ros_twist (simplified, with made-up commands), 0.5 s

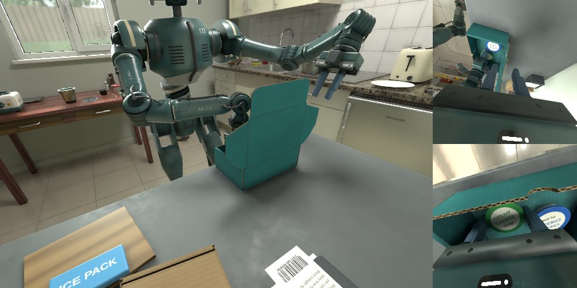R 483 -5 821, 14 0 -99, 1 100 0, 75. L 578 218 1042, -1 -50 -87, 100 0 -2, 32. Base. Camera 925 -370 1203, -76 45 -47, 52 85 -4

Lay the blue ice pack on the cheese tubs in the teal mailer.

right_twist: {linear: {x: 0.000, y: 0.000, z: 0.045}, angular: {x: 0.00, y: 0.00, z: 0.00}}
right_gripper: {position: 0.086}
left_twist: {linear: {x: 0.000, y: 0.000, z: 0.000}, angular: {x: 0.00, y: 0.00, z: 0.00}}
left_gripper: {position: 0.032}
cmd_vel: {linear: {x: 0.000, y: 0.000}, angular: {z: 0.000}}
